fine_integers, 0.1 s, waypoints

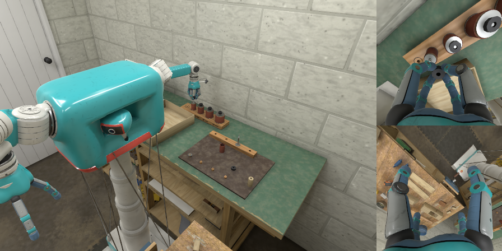R 298 -379 454, 1 -9 -100, 2 100 -9, 126, tips 0 -73 123, 72 0 123, 0 72 123, -72 0 123. L -143 725 141, 1 0 -100, 98 21 1, 19, tips 0 14 123, 17 0 123, 0 -18 123, -16 0 123. Base. Camera 775 -360 901, -55 61 -58, 75 66 -1
29760,-37906,45427,330,31285,-1376,12610,0,-7259,12320,7248,0,12324,0,7240,12327,-7245,0,12325,-14350,72456,14089,19715,24345,122,1890,0,1438,12320,1667,0,12276,0,-1791,12319,-1583,0,12350,0,0,0

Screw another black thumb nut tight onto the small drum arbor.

29781,-37903,45423,307,31352,-1265,12610,0,-7259,12320,7248,0,12324,0,7238,12328,-7244,0,12325,-15882,73644,12989,19062,24903,124,456,0,411,11767,371,0,11592,0,-319,11609,-111,0,11541,88,4,0
